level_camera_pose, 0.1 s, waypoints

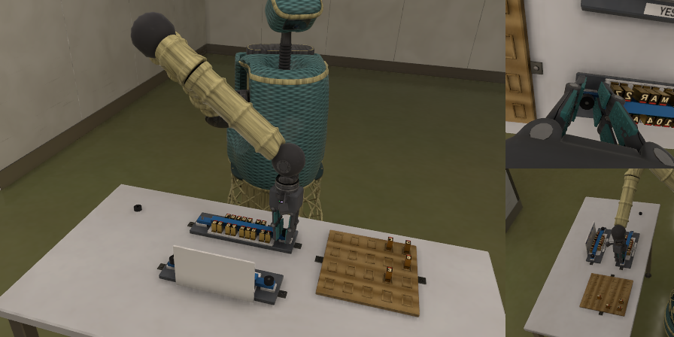R 107 769 1010, 1 100 -1, -90 1 44, 24. Base. Camera 1703, 1 49 87, 100 -2 0
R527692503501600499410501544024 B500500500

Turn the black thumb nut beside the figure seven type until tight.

R527692502501600499411501545019
